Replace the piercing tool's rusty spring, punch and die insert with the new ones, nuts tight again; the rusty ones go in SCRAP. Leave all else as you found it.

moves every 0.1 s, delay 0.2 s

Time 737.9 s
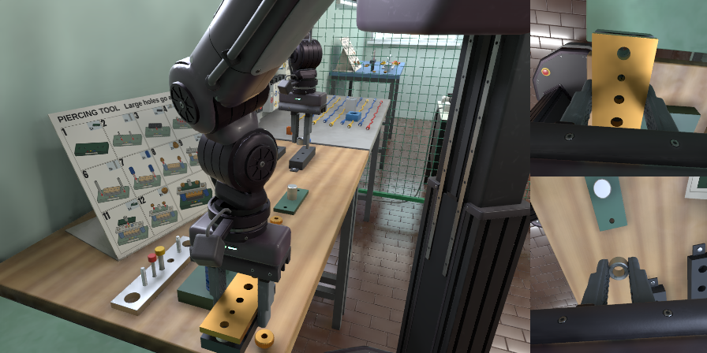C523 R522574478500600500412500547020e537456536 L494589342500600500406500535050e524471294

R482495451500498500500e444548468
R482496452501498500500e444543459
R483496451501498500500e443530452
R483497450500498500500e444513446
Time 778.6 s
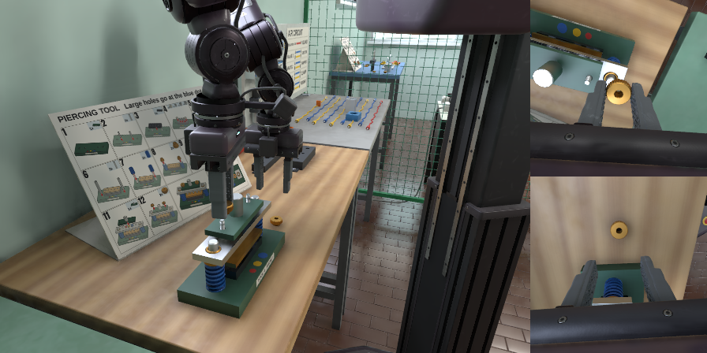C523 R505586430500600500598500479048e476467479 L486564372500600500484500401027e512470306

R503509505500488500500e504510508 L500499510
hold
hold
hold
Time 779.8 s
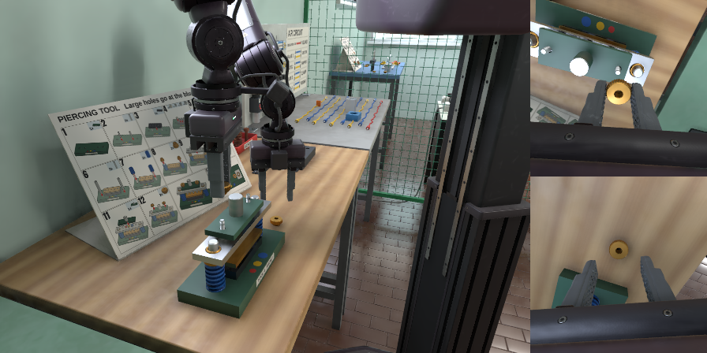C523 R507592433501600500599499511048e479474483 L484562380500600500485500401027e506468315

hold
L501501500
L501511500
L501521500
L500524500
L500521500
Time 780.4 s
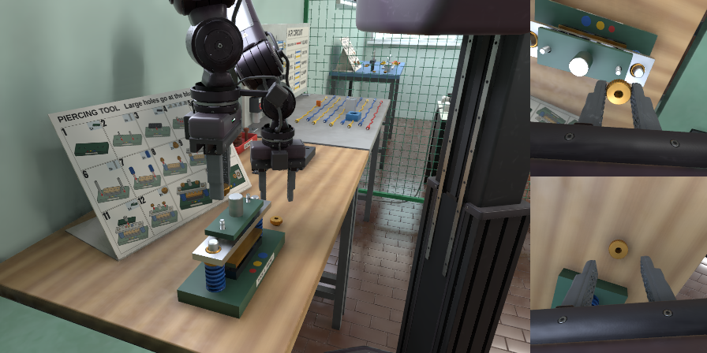C523 R507592433501600500599499511048e479474483 L484565380500600500485500401027e506469315

L501515500500501500500
L501508500
L501505500
L502505500
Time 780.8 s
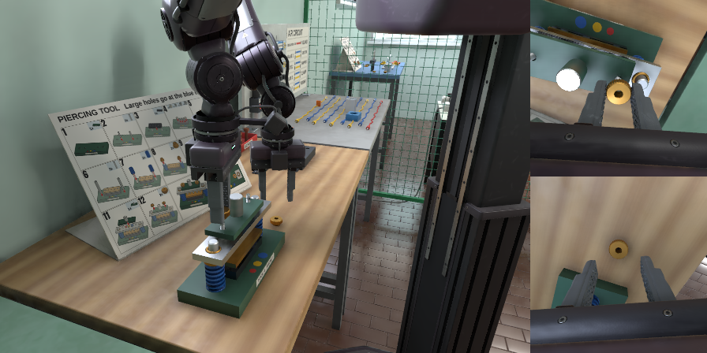C523 R507593433501600500599499511048e479474483 L484574380500600500484500401027e506475317

L501506500
L501505500
L501503500
hold
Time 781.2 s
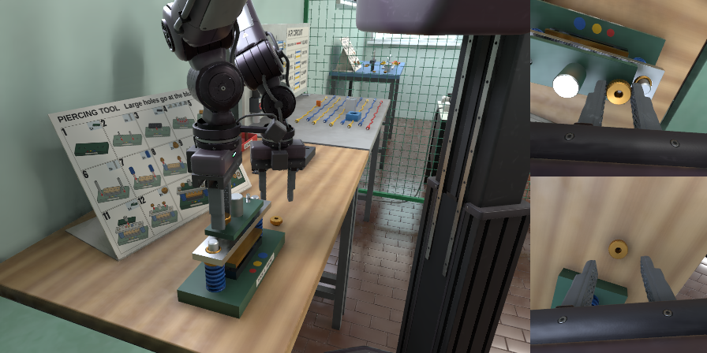C523 R507592433501600500599499511048e479474483 L484577380500600500484500401027e506476318

hold
hold
R500511500e504511503 L501502500500522500500e496493503
R501522500e507522506 L501502500500544500500
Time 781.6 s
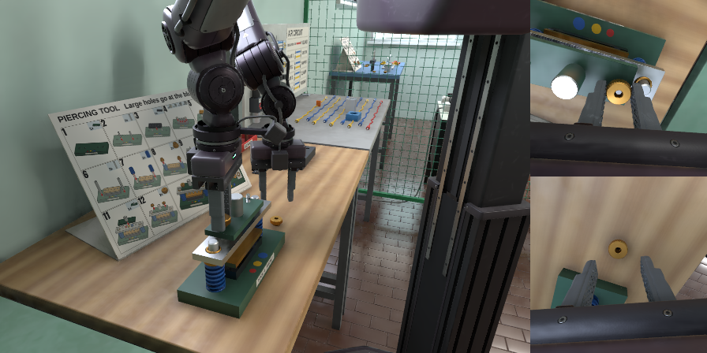C523 R507592433501600500599499511048e479474483 L484577380500600500484500401027e506476318

R501526500499500501500e509525505 L501502500500551500500
R500525500e510524506 L501502500500551500500
R500520500500500500500e509520505 L500502499500552500500
R501513500500500500460e506513503 L500502499500552500500
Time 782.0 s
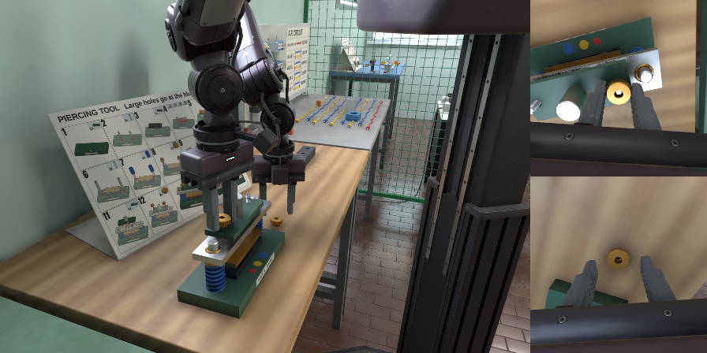C523 R507603433500600500599500511048e482485486 L484577381500600500423500436027e504470320

R500506499500500500460e505508505 L500502499500552500500
R500501500500500500460e504504505 L500502499500552500500
Re502501503 L500501499500552501500
R501499500500500500462e501501501 L500501499500552501500e498495504
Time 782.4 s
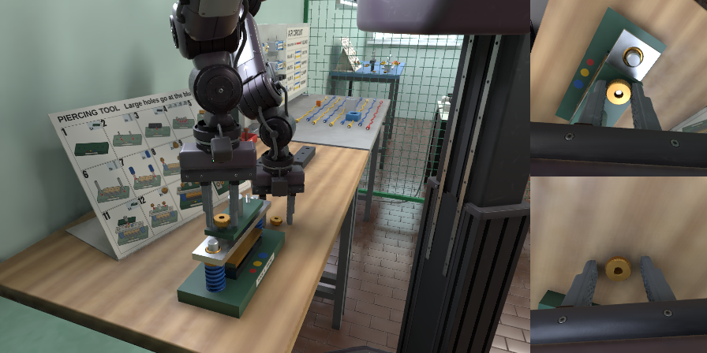C523 R507607433500600500599500511045e484489487 L484577381500600500400500500027e502465323

L500501499500552500500e501505499
Re500500500 L499501499500552500500e500503500
L500501499500552501500e500501501
Re500501501 L500501499500552501500e500502499
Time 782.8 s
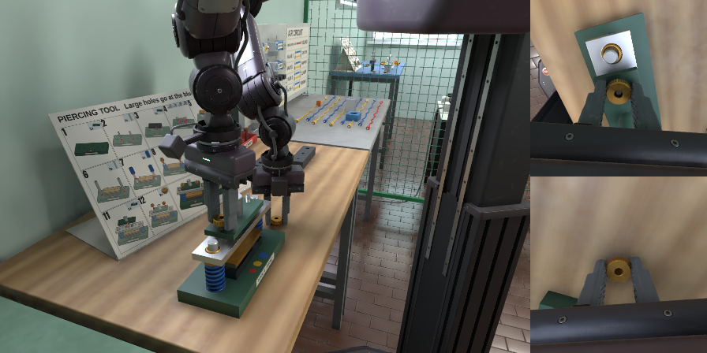C523 R507607433500600500599500511026e485489488 L484577381501600500430501571027e501462325

Re501500500 L499501500500552501500e500500501
L499501500500552500500e500501502
L499501500500552501500e500501501
Re498498497 L499501500501552501500e500500500
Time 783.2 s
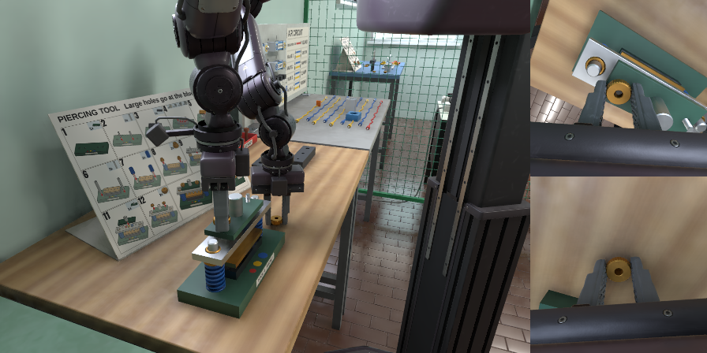C523 R507607433500600500599500511026e485489488 L484577380501600500511500599027e501462325

L499501500501552501500e500501501
Re499499498 L500501500500552501500e499500502
Re500500500 L500501500500552501500e500502500
L500501501500552500500e500502502
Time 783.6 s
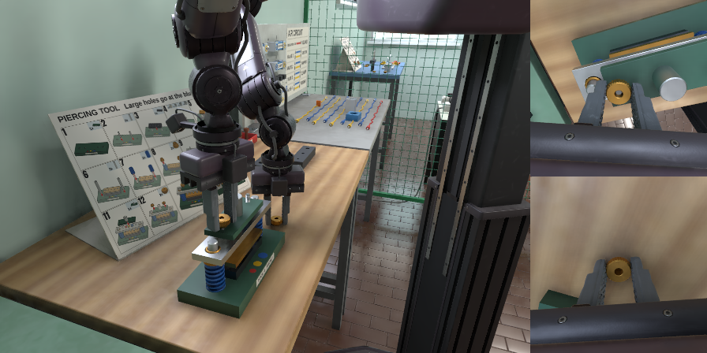C523 R507607433500600500599500511026e485489488 L484577380500600500572500569027e501461325

Re500500501 L500501501500552500500e499501502
Re500499500 L500501501500552501500e500501501
Re500499500 L500501501500552501500e499499503
L500501501500548500515
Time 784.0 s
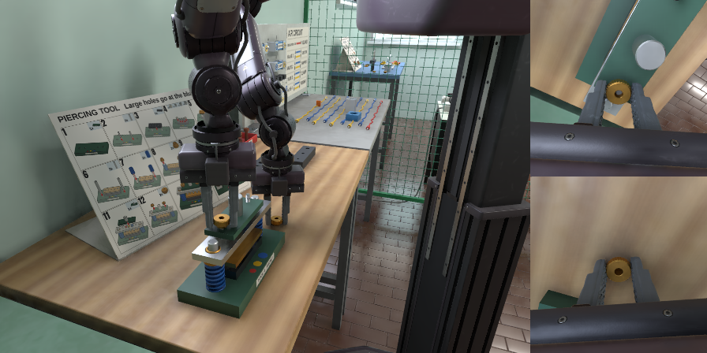C523 R507607433500600500599500511026e485489488 L484577380500600500600500497027e501461325

L500501501500530500510
L500500501500507500500
L501500501500481500500
L502499500500459501500
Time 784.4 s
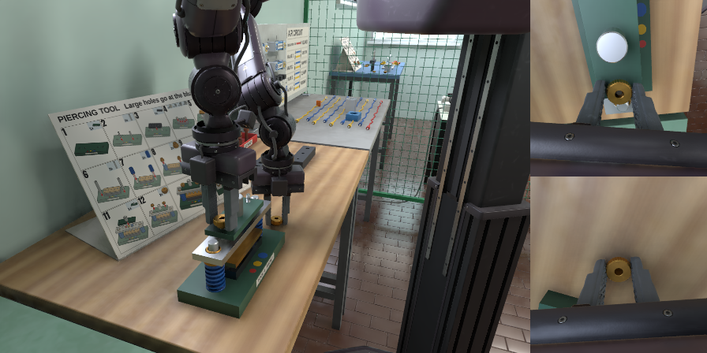C523 R507607433500600500599500511026e485489488 L484577380501600500584499445037e500459327

L502500498500450501500
L502499498500449500500
L501499499500449500500
L501500500500449500500
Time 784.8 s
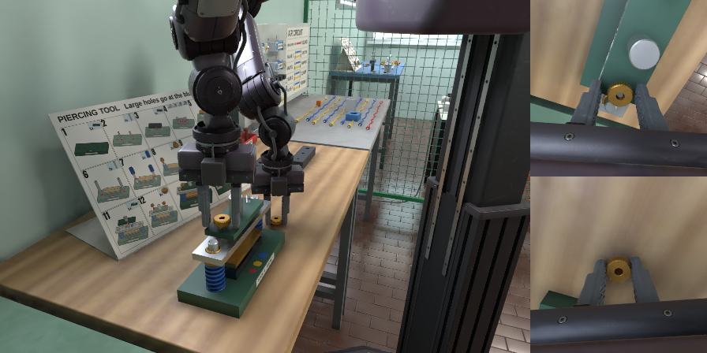C523 R507607433500600500599500511026e485489488 L484577380500600500600500503037e502464323

L501500500500448500500
L501500500500448500500
L501500499500449500500
L501499500500449500500e504512497
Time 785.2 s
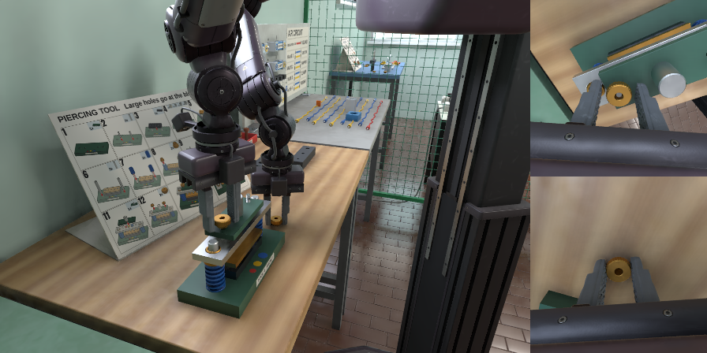C523 R507607433500600500599500511026e485489488 L483577381500600500568500574037e504471319

L501499500500449500500
L501500500500449500500
L501500500500449500500
L501499499499449500500
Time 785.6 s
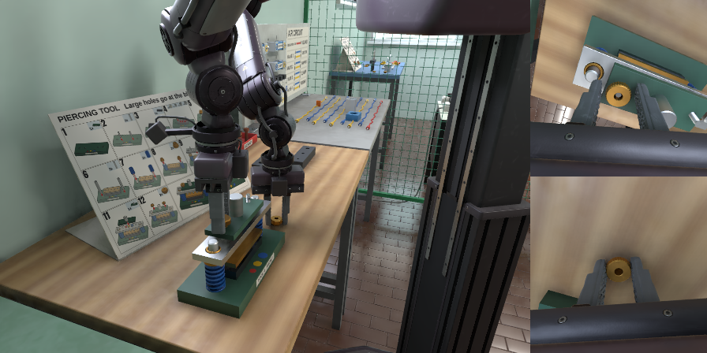C523 R507607433500600500599500511026e485489488 L483577380500600501495499600037e507477317

L501499499499448500500e501504501
L501500500500449500500e499499501
L501500501500449500500e500501501
L502499500500448500500e499500502
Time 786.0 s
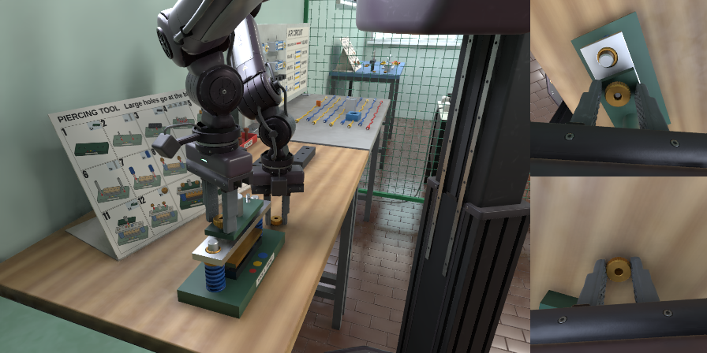C523 R507607433500600500599500511026e485489488 L483577380500600500426500567037e509482316

L502499500500449500500e499499501
L501500500500449500500e499499501
L501499499500448500500e500500500
L501499500500449500500e499499501
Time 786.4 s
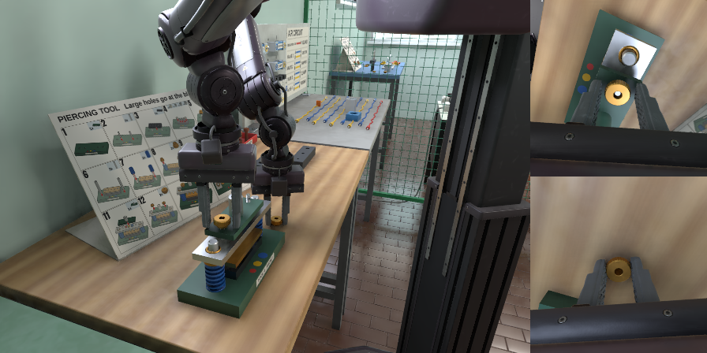C523 R507607433500600500599500511026e485489488 L484577381500600500400500495037e509482316

L501499500500449500500
L501499500500449500500e499500502
L502500499500449500500e499499501
L501500500500452500483
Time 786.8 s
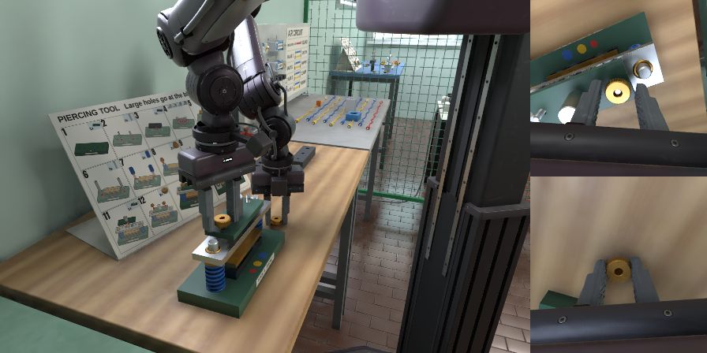C523 R507607433500600500599500511026e485489488 L484577380500600500442500419037e509482316

L501500500500470500500
L501499499500490500500
L501499499
L501499500500500500500
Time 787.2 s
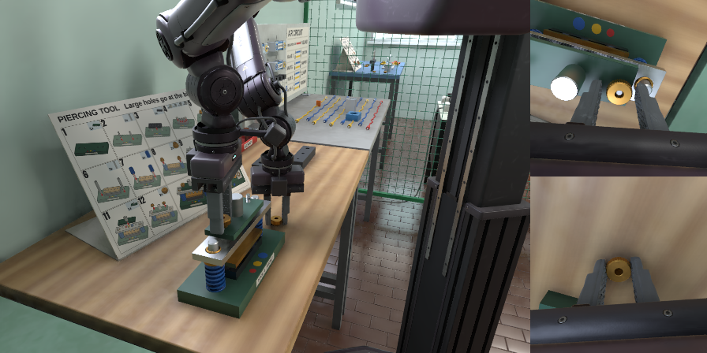C523 R507607433500600500599500511026e485489488 L483577381500600500484500401034e509484316

hold
hold
L502499500500500500490
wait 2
R500490501500498500500e501496507 L501499500500522500500
R498479504500495500500e503491515 L501499500500544500500
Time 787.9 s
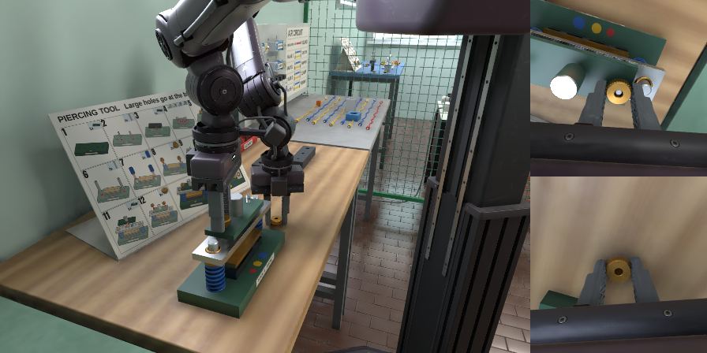C523 R507607433500600500599500511026e485489488 L483577380500600500484500401027e509484316

R491471510500487501500e501481519 L501499499500551500500
R485467516500479500500e504476525 L501499499500551500500
R482466519500475500500e508474529 L501499499500551500500
R481468519500475500500e509474526 L501499499500551500500
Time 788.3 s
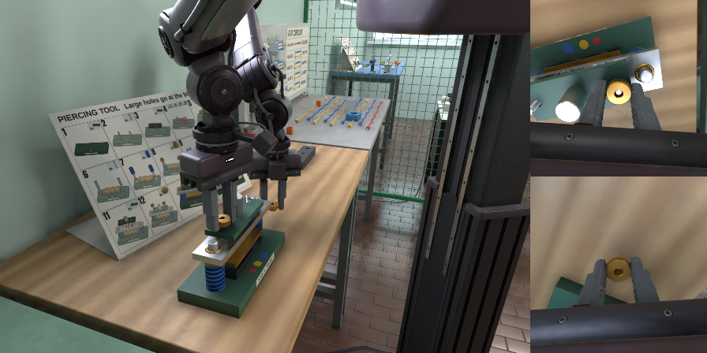C523 R504597437500600499597500525026e486485494 L484577381500600500429500430027e508481317

R484476517501478500500e506477519 L501499499500552500500
R488484513501482500500 L500499498500552500500
R494492507500490500500 L500499498500551500500e494484506
L500499498500551501500
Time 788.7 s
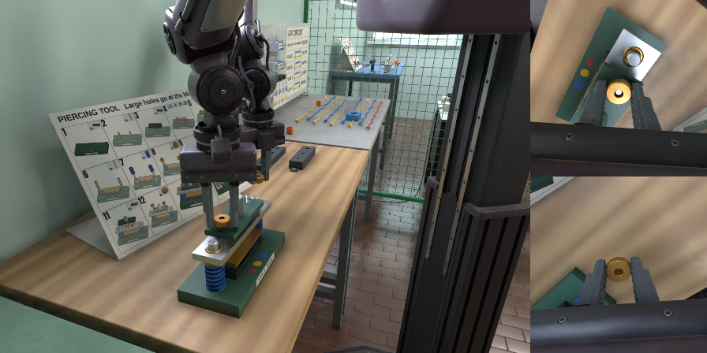C523 R496585445500600500582500558026e490474506 L484578381500600500400500501027e505475319

L499499498500551501500
L499499499500551500500e494484510
L499499499500551501500
L499499499501551501500
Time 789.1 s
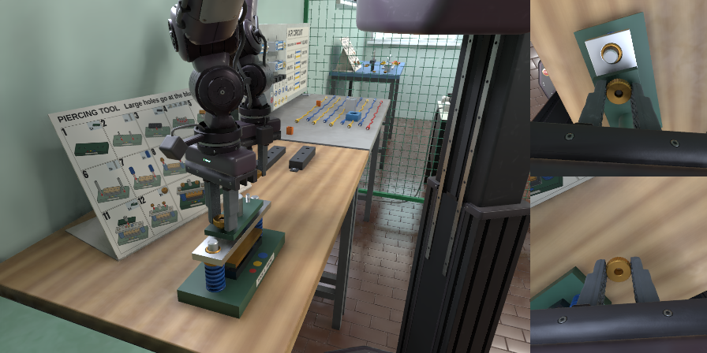C523 R495584446500600499578500562026e491471508 L484578381501600500430500572027e503468321

L499499499501551501500
Re499500498 L499499499500552501500e498492505
Re499500498 L499499500500552501500e500501500
Re499500498 L499499500501551501500e500500500
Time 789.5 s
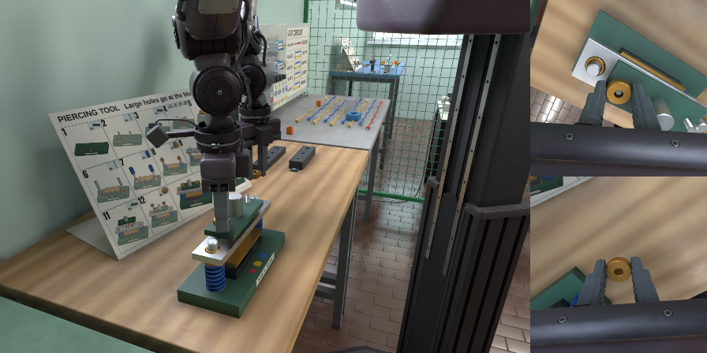C523 R495584446500600499578500562026e491471507 L484578380501600500502500600027e501462325

Re499499499 L499499500501551501500e500500501
Re499499499 L499499501500551501500e501504498
L499499501501551501500e501502499
Re499500499 L500499501501551501500e500500501
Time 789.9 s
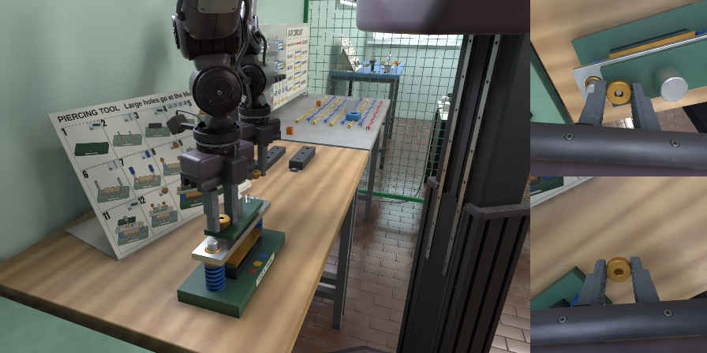C523 R495584446500600499578500562026e490471507 L484578380501600500573500569027e501461325

Re499500498 L500499501500552501500e500501501
Re499500498 L500499501500552500500e499500502
Re499500498 L500499502500551500500e499501501
L500499502500548500514
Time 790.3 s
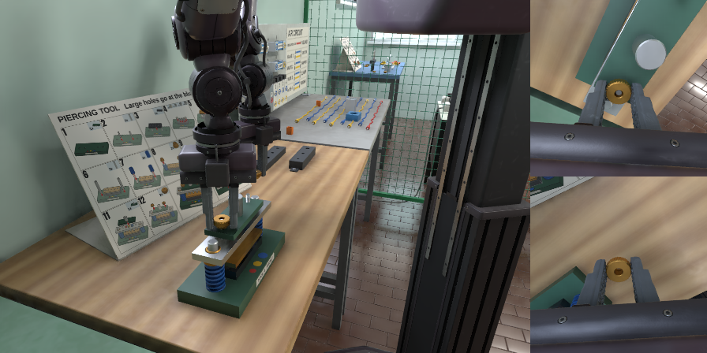C523 R495584446500600499578500562026e490471507 L484578380500600500600500497027e501462325

L501499502501530500510
L502499502501507500500
L502500500500479500500
L502500499500458500500
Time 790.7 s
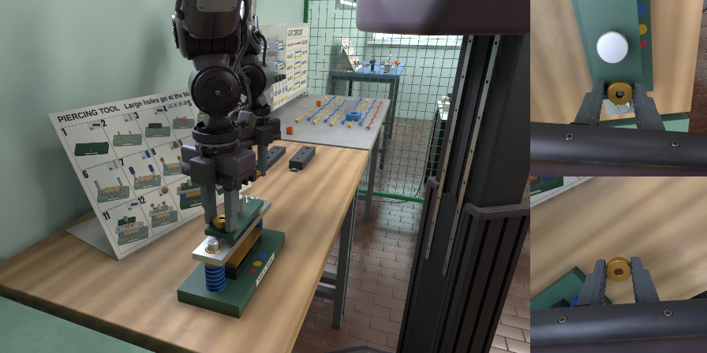C523 R495584446500600499578500562026e490471507 L484578381500600500583500444039e501460326

L502500499500450500500
L501500499500449500500
R501499499 L501499499500448500500
L501499499500448500500
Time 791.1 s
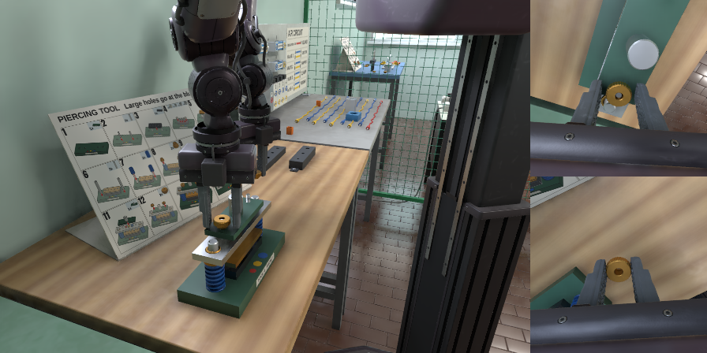C523 R495584446500600499579500562026e490471507 L484578381501600500600499503037e502465323

L501500499499449501500
L501500500499449500500
L502499500500449500500
L502499499500449500500
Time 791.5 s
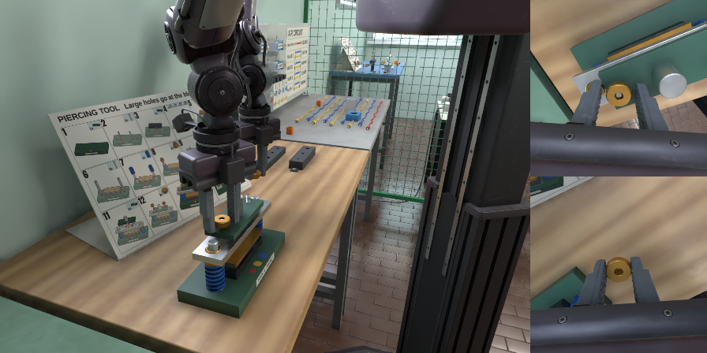C523 R495584446500600499578500562026e490471507 L484578380500600500568500573037e504472319

L501500499500449500500
L501500499500449501500
L501500499500448501500
L501499500500448500500e503507499
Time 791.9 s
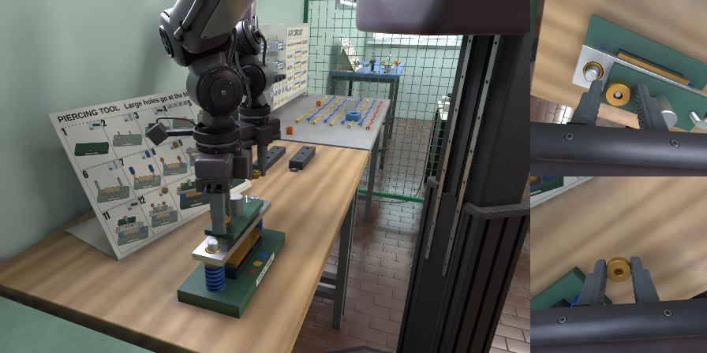C523 R495584446500600499578500562026e490471507 L484578380500600500496500600037e507479317

L501499500500449500500e499499502
L501500500500449500500
L502500499500449500500e499500501
L502500499500449500500e498498501
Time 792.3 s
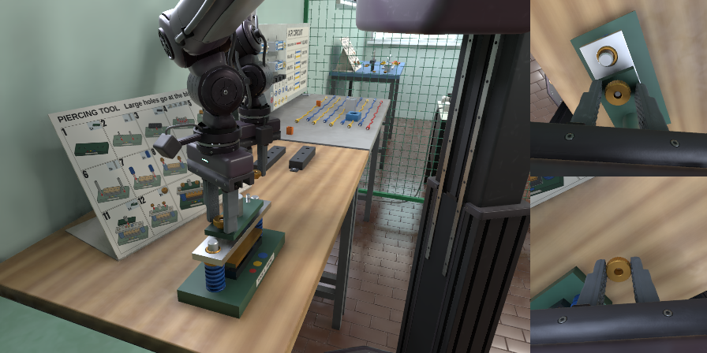C523 R495584446500600499578500562026e490471507 L484578381500600500426500567037e509482316

L501498500500449500500e498497502
L501499499500449500500e500500501
L501500499500449500500e498497502
L502500499500448500500
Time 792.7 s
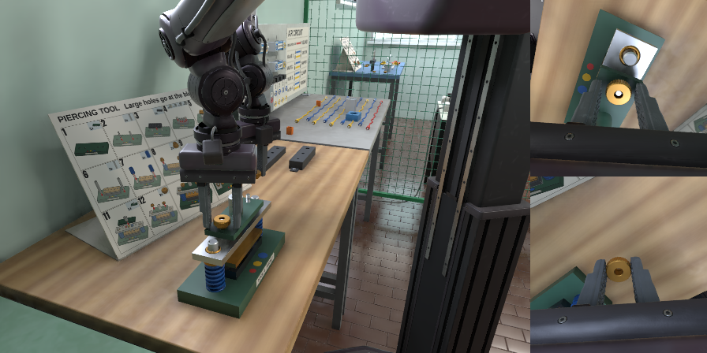C523 R495584446500600499578500562026e490471507 L484578381500600500400500495037e509482316

L501499500500448500500e500502501
L501499499500449500500e499499501
L501499499500449500500e499498501
L502499500500452500484e499499501
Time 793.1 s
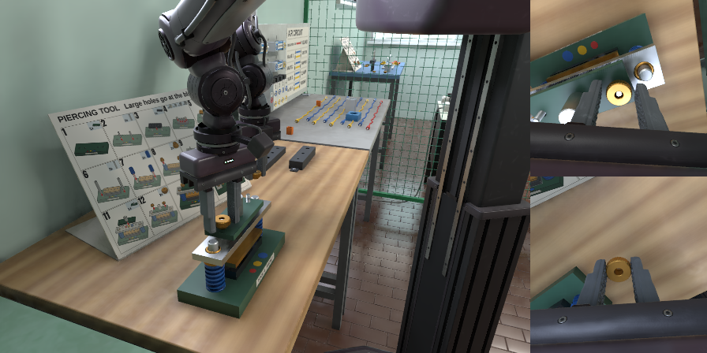C523 R495584446500600499578500562026e490471507 L484578380500600499442499419037e509482317

L501500500500471500500
L501500500500490500500
L501499499
hold
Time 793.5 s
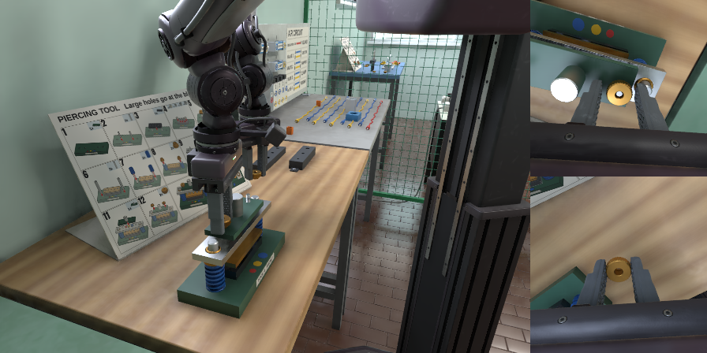C523 R495584446500600499578500562026e490471507 L484578380500600499484499401027e508483317

hold
hold
L502499500501500500490
hold
hold
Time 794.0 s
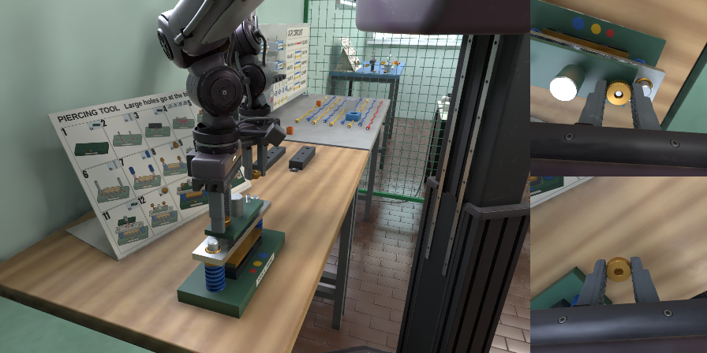C523 R495584446500600499578500562026e490471507 L484578380500600499484499401026e508483317

L502499500500522500500
L502499500500544500500e494487503
L502499500501551500500
L502499500500551500500
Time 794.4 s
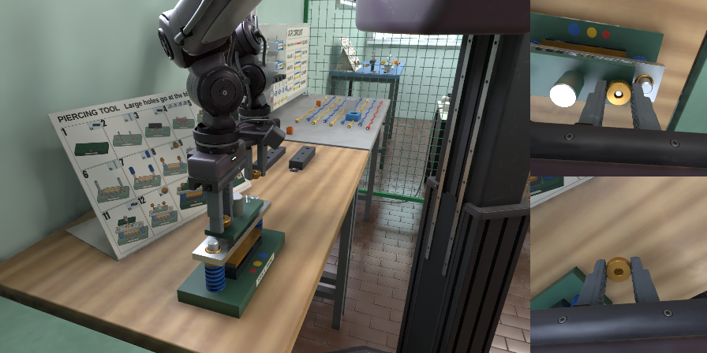C523 R495584446500600499578500562026e490471507 L484578380500600500453500412026e507480317

L501499499500551500500e494486505
L501499499500551500500
L501499499500552500500
L501499499500552500500e494484507
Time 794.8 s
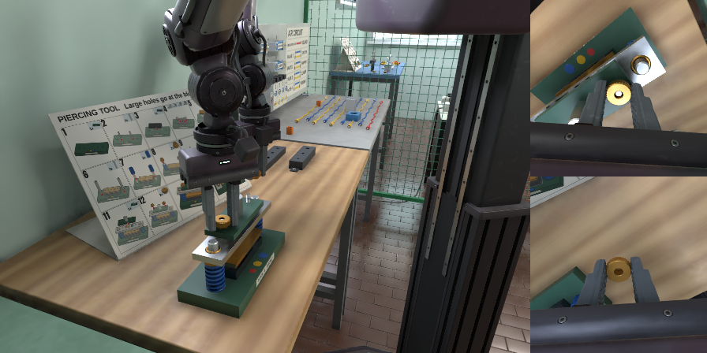C523 R495584446500600499578500562026e490471507 L484578381500600500408500462026e506476318

L501499499500551500500
L501499499500551500500
L501499499500551500500
L500499499500551500500e494482511
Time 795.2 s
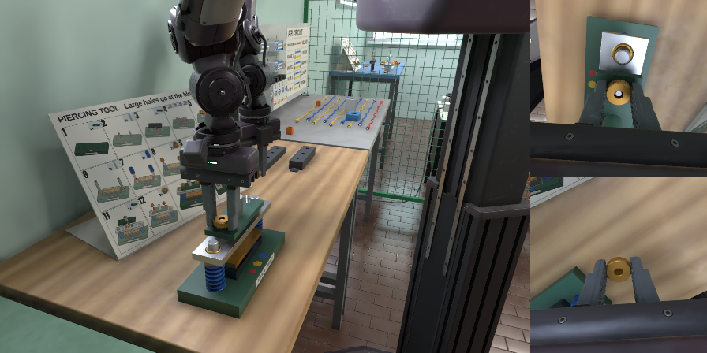C523 R495584446500600499578500562026e490471507 L484578381500600500412500548026e503468322

L500498499500551500500
Re499499499 L500498500500552500500e498494504
L500498500500552500500e501501499
L500498500500551501500e500499501
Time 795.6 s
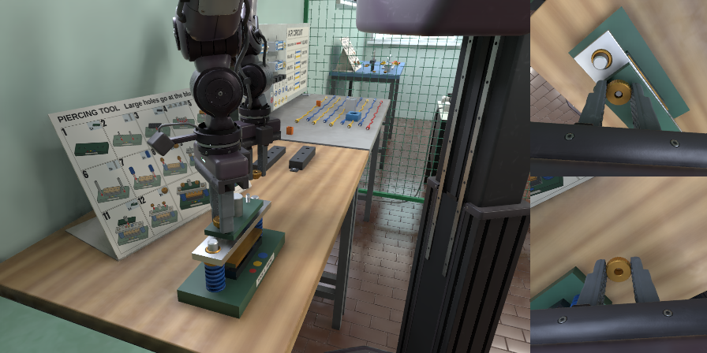C523 R495584446500600499578500562026e490471507 L484578380500600500463500593026e501462325

Re499500499 L501498500501551501500e500500500
L500498500501551501500e500499501
L500498500500551501500e500500502
Re500502499 L500498501500552500500e501501500
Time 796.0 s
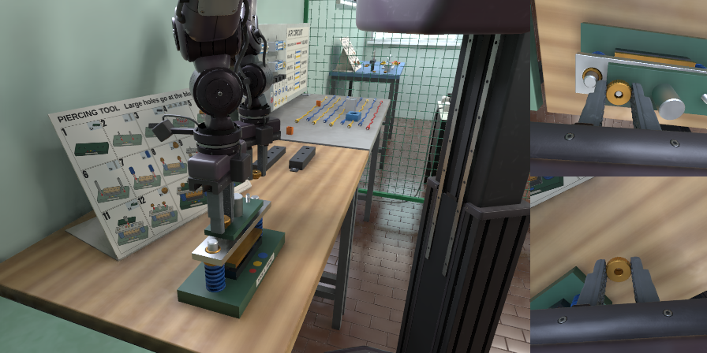C523 R495584446500600499578500562026e490471507 L484578380500600500540500592026e501462325

Re500502499 L500498501500552500500e499499501
Re499500498 L501498501501551500500e500500500
L501498501501551501500e500499501
Re500501500 L501498501500552500500e500499501
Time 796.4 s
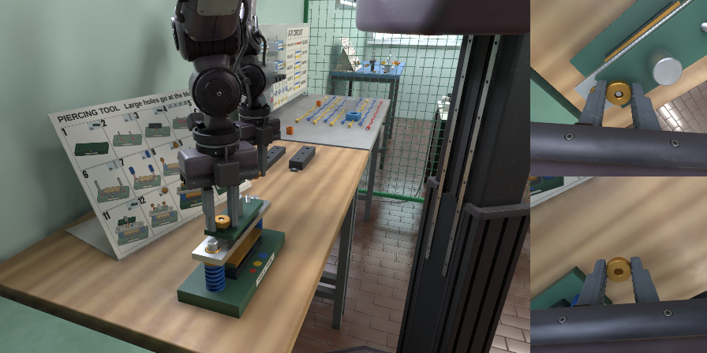C523 R495584446500600499578500562026e490471507 L484578380501600500594500535026e501462325

Re500500501 L501498501500551500500e500501500
L501498501500548500515e500500502
L502498501500530500511
L502499501500506500500
